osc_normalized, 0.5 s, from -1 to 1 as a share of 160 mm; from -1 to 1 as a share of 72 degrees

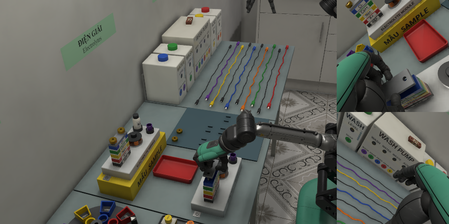R 518 -297 339, 0 0 -100, 100 0 0, 96, tips 15 -12 123, 21 106 124, 4 106 125, -13 107 122, -28 104 102. L 522 611 143, 0 0 -100, -100 2 0, 15, tips 18 -26 107, 18 -66 108, 6 -45 63, -10 -43 56, -22 -42 51. Base. Camera 292 1412 929, 34 -76 -56, -93 -35 -8

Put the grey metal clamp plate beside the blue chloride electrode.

[0.000, 0.000, 0.000, 0.000, 0.000, 0.000, -1.00, 0.000, 0.000, 0.000, 0.000, 0.000, 0.000, 0.000, 0.000, 0.000, 0.000, 0.000, 0.000, 0.000, 0.000, 0.000, -0.002, 0.005, -0.045, 0.005, 0.009, 0.000, 1.00, 0.000, 0.000, 0.000, 0.000, 0.000, 0.000, 0.000, 0.000, 0.000, 0.000, 0.000, 0.000, 0.000, 0.000, 0.000, 0.000, 0.000, 0.000]
